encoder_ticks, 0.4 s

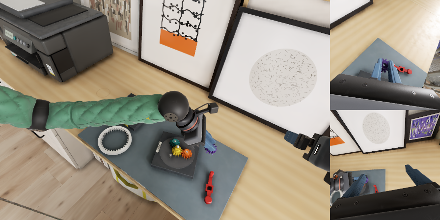R joints 8 79 -17 131 -128 48 38, 663 -406 358, 70 25 -67, 28 -96 -6, 110. L joints 27 12 -53 106 -152 69 3, 672 -194 136, 36 -55 -75, -84 -55 0, 18. Torso joints 845. Camera 294 -309 685, 52 44 -73, 68 -74 3
2143,2944,1853,3540,589,2592,2476,110,2354,2187,1449,3254,321,2836,2079,18,845

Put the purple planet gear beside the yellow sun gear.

2144,2944,1852,3538,591,2592,2475,110,2264,2261,1474,3380,252,2858,2148,11,844
